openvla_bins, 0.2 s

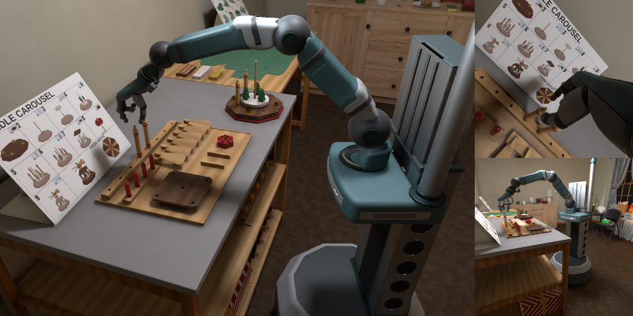R -322 -120 1180, -1 83 56, -98 -11 15, 20, tips 15 23 124, 16 72 126, 6 43 74. Base. Camera 1486, -1 -83 -56

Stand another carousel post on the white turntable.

127 137 135 128 126 129 36 128 131 129 128 123 128 128 128 128 128 128 128
